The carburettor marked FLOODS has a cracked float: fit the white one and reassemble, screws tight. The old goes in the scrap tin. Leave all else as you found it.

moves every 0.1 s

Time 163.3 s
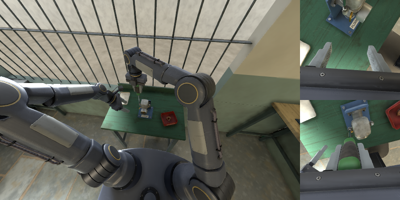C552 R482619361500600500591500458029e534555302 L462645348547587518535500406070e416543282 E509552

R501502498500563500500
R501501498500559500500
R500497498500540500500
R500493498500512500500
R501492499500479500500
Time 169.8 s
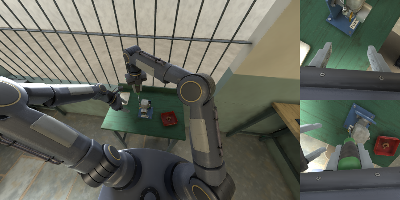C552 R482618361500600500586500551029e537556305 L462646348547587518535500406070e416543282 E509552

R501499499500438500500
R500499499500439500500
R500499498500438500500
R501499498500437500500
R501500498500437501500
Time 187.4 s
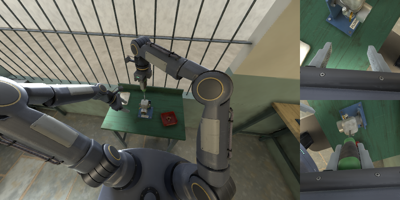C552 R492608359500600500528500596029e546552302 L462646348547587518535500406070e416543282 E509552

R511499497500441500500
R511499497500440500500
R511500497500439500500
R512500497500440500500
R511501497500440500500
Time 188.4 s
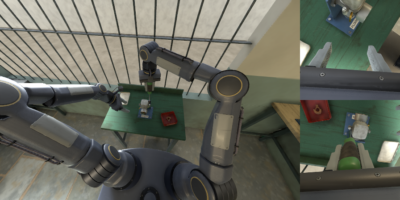C552 R500613358500600500403500475029e561557308 L461646348547587518535500406070e415543282 E509552

R502514499501463500500e508512509
R501508499
R500502498500498500500
hold
R501499499500500500500
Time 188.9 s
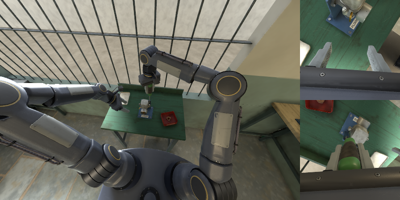C552 R500616357500600500411500455029e563560310 L461645348547587518535500406070e416543282 E509552

R501499499
R501500499
R500505499
R501510499500504500500
R501509499500524500500
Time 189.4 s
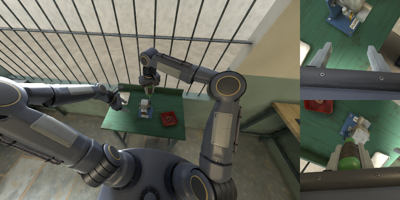C552 R500619358500600500409500459029e563560310 L461646348547587518535500406070e416543282 E509552

R500503499500546500500
R500502499500559500500
R500502499500563500500
R501502499500563500500
R500502499500562500500
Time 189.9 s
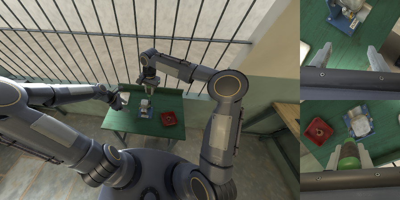C552 R500619358500600500418500557029e560556307 L461646348547587518535500406070e416543282 E509552

R501502500500563500500
R501502500500563500500
R501502500500564500500
R501502499500562500500e492494494
R501502499500563500500
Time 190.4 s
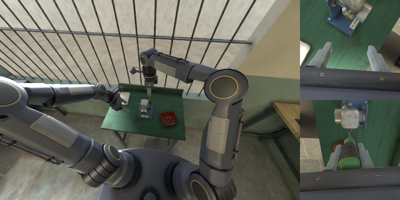C552 R500619358500600500514500599029e555551302 L462646348547587518535500406070e416543282 E509552

R501502499500562500500
R501502499500563500500
R501502499500562500500
R502502499500563500500
R502502499500563500500
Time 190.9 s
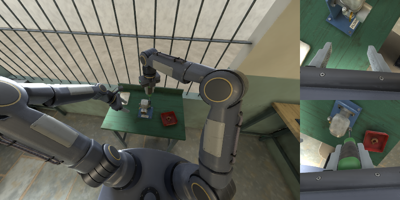C552 R500619358500600500595500532029e550548298 L462646348547587518535500406070e416543282 E509552

R502502499500562500500
R501502498500562500500
R501502498500563500500
R501502498500563500500
R501502498500563500500
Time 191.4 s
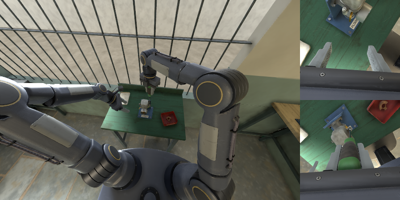C552 R501619358500600500572500431029e544545294 L462646348547587518535500406070e416543282 E509552

R501501498500560500500
R501497498500538500500
R501492499500512500500
R501491499500479500500
R501495499500454500500
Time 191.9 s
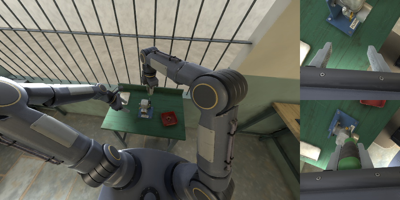C552 R501617358500600500554500416029e541545292 L462645348547587518535500406070e416543282 E509552

R501499499500440500500
R500499499500438500500e515505511
R500499499500439500500
R501499499500438500500
R500499499500438500500
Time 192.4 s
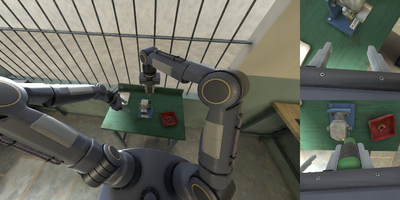C552 R501617358500600500600500509029e548547296 L462646348547587518535500406070e416543282 E509552

R500499499500437500500
R500500499500438500500
R501499499500438500500
R500499498500438500500
R500499498500439500500
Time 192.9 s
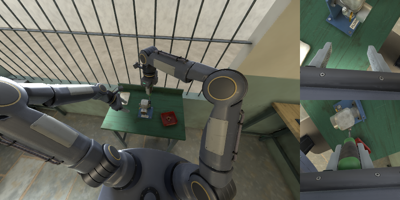C552 R500617358500600500538500593029e553550300 L462646348547587518535500406070e416543282 E509552

R501499498500438500500
R501499498500437500500
R501499498500438500500
R501500498500439500500
R501499498500437500500
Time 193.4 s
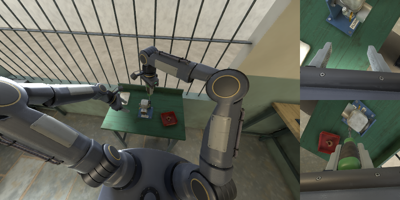C552 R500617358500600500434500575029e557553304 L462646348547587518535500406070e416543282 E509552

R501499499500437501500
R501499499500438501500
R501499498501437500500e510512510
R501499498501437500500
R501499498500442500500
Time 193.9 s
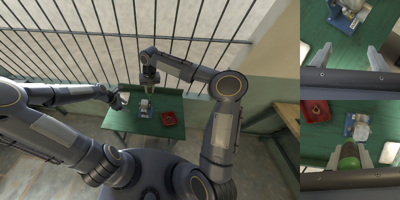C552 R500617358500600500403500476029e562558309 L461645348547587518535500406070e416543282 E509552

R502499499500462500500
hold
hold
R500499498500500500500
R500500499
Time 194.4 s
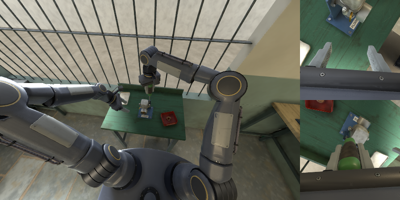C552 R500617358500600500411500455029e563560310 L461645348547587518535500406070e416543282 E509552

R500505499
R501508499500504500500
R501507498500524500500
R501502499500547501500
R500502499500559500500
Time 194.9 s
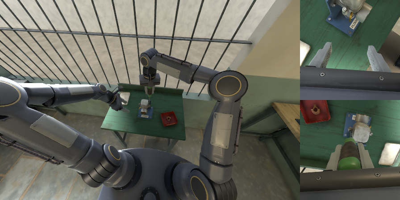C552 R500619358500600500400500496029e562558309 L461645348547587518535500406070e416543282 E509552

R500502499500561500500
R500502499500562500500
R501502499500563500500
R501502500500564500500
R501502500500564500500
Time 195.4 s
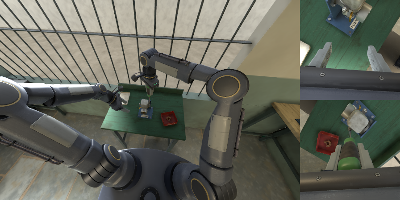C552 R500619358500600500451500587029e558553305 L461645348547587518535500406070e416543282 E509552

R501502499500563500500
R501502499500562500500e492494495
R501502499500564500500
R501502499499563500500
R501502499500562500500
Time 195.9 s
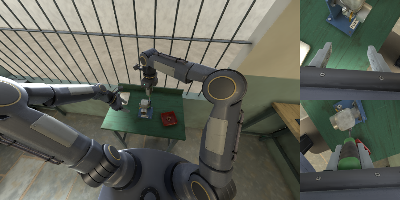C552 R500619358500600500554500584029e553550301 L461646348547587518535500406070e415543282 E509552

R501502499500563500500
R501502499500563500500
R501502499500563500500
R501502498500563501500
R502502498500563501500
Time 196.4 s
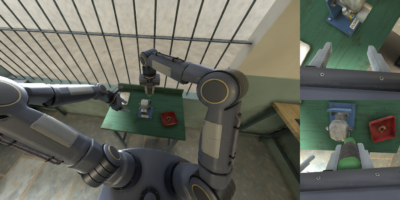C552 R501619358500600501600500490029e547547297 L462646348547587518535500406070e415543282 E509552

R501502498500563501500
R501502499499564500500
R500502498499564500500
R500501498500558500500
R501497498500538500500
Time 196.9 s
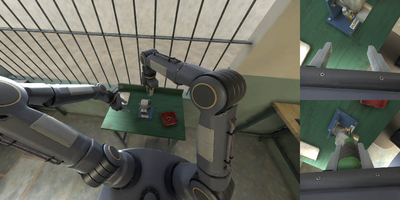C552 R501619358500600500541500409029e541545292 L462646348547587518535500406070e415543282 E509552

R501492498500513501500
R501492499500479501500
R501495499500454500500
R501499499500440500500
R500499499501439500500
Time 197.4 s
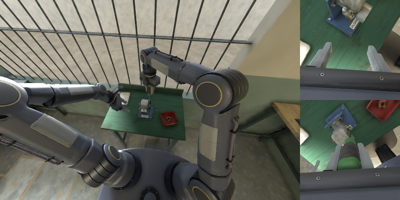C552 R501617358500600500585500447029e543545293 L462646348547587518535500406070e416543282 E509552

R501499499501438500500
R500499499500439500500
R501499499500438500500
R500499499500437500500e513508511
R501499499500438500500
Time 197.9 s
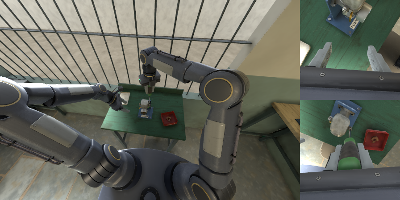C552 R500617358500600500586500551029e550547298 L462646348547587518535500406070e416543282 E509552

R500500499500437500500
R500499498501439500500
R500499498501439500500
R501499498500438500500
R501499498500437500500
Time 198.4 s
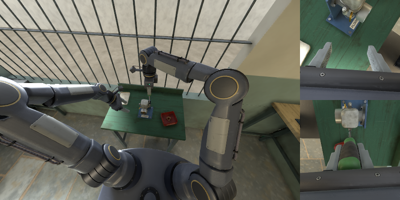C552 R500617358500600500495500600029e555551302 L461645348547587518535500406070e416543282 E509552

R501499498500438500500
R501499498500437500500
R501499499500439500500
R501499499500438500500
R501500498500438501500
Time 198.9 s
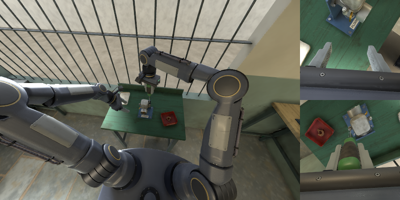C552 R500617358500600500409500541029e559555306 L461645348547587518535500406070e416543282 E509552

R501499498500438501500
R502499499501437500500e510511510
R501499499501441500500
R501500498500461500500
hold
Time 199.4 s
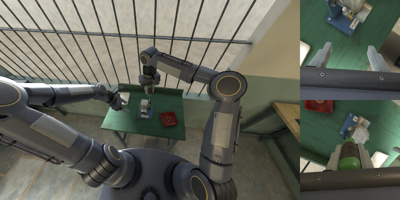C552 R500617358500600500411500455029e563560310 L461646348547587518535500406070e415543282 E509552

hold
R501499499500500500500
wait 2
R501504499
R501508499500504500500
R501507499500524500500
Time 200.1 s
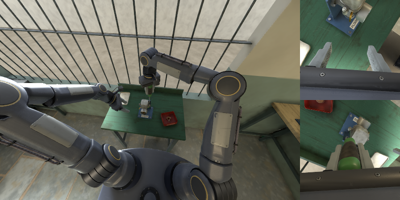C552 R500619358500600500410500456029e563560310 L461646348547587518535500406070e415543282 E509552

R501502499500547500500
R500501499500560500500
R500501499500562500500
R500501499500563500500
R501501499500562500500
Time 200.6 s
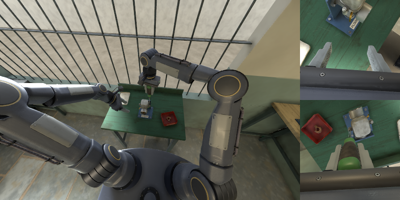C552 R500619358500600500412500548029e560555307 L461646348547587518535500406070e415543282 E509552

R501502499500563500500
R501502499500563500500
R501502499500562499500e491495494
R501502499500564499500
R501502499500562500500
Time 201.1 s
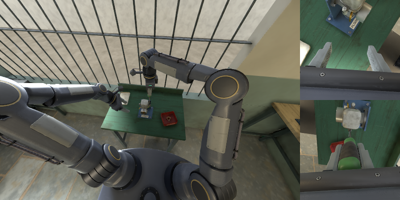C552 R500619358500600500503500600029e555551302 L462646348547587518535500406070e416543282 E509552

R501502499500563500500
R501502499499563500500
R501502499499564500500
R501502499500563500500
R501502498500564500500
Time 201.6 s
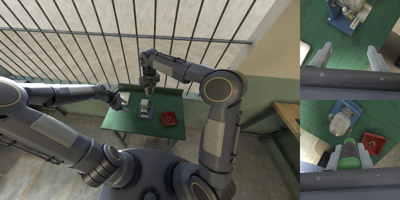C552 R500619358500600500590500544029e550548298 L461646348547587518535500406070e416543282 E509552

R502502498500564500500
R501502498500563500500
R501502498500563500500
R501502498500562500500
R501502498500563501500
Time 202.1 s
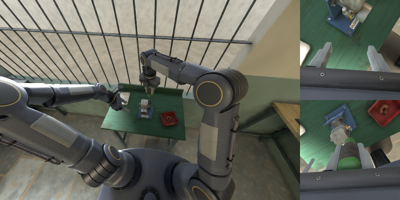C552 R501619358500600501579500439029e543545294 L462646348547587518535500406070e416543282 E509552

R501501498500558501500
R501497498500539500500
R500492499500512500500
R501492499500479500500
R501495499500454500500
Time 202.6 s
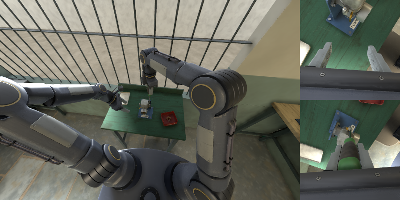C552 R501617358500600500546500411029e541545291 L462646348547587518535500406070e416543282 E509552

R501499499500441500500
R500499499500439500500
R501499499500438500500
R501499499500439500500
R501499499500439500500
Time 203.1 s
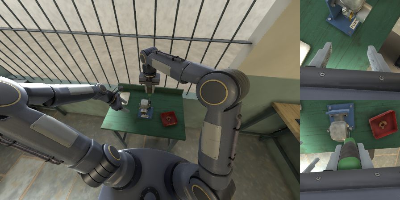C552 R501617358500600500600500499029e547546295 L462646348547587518535500406070e416543282 E509552

R500499499500439500500
R500499499500438500500e513507511
R500499499500438500500
R501499498500437500500
R501499498500438500500
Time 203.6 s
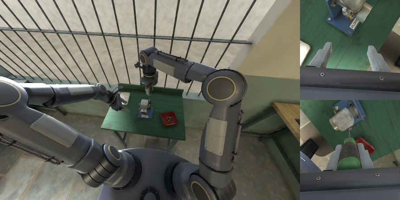C552 R500618358500600500547500588029e553550300 L461646348547587518535500406070e415543282 E509552

R501499498500438500500
R501499498500439500500
R501499498501438500500
R501499499501437501500
R501499499500439500500
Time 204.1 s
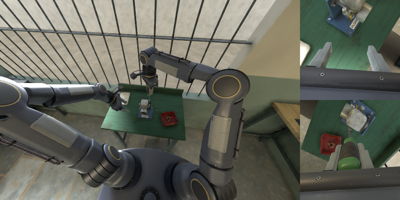C552 R500617358500600500443500582029e558553304 L462646348547587518535500406070e416543282 E509552

R501500499500439500500
R501500498500439500500
R501499498500438500500
R501499498500437500500e509512510
R501499499500442500500
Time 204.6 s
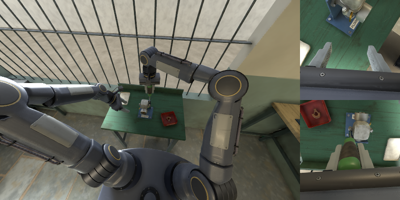C552 R500617358500600500401500486029e562558308 L461646348547587518535500406070e415543282 E509552

R501499499500463500500
R501499499500485500500
hold
hold
R501504499
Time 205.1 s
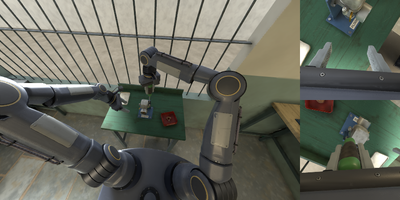C552 R500618358500600500411500455029e563560310 L461646348547587518535500406070e415543282 E509552

R501508499500504501500
R501507499500524500500
R501502498500546500500
R500501498500560500500
R500501499500563500500
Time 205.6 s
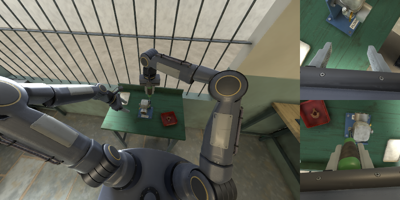C552 R500620358500600500400500507029e561557308 L461646348547587518535500406070e415543282 E509552

R500501499500562500500
R501502499500562500500
R501502499500563500500
R501502499500563500500e491495494
R501502499500562500500
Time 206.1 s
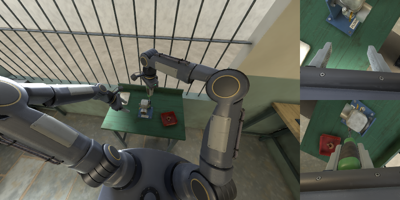C552 R500620358500600500459499591029e557553304 L461646348547587518535500406070e415543282 E509552

R501502499500564500500
R501502499499563500500
R501502499499563500500
R501502499499562500500
R501502499500562500500
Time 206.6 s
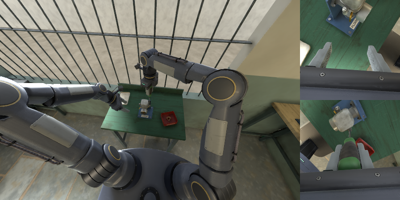C552 R500619358500600500564500577029e552549300 L461645348547587518535500406070e416543282 E509552

R501502498500562500500
R501502498500564500500
R501502499499563500500
R501502499499563500500
R501502498500563500500
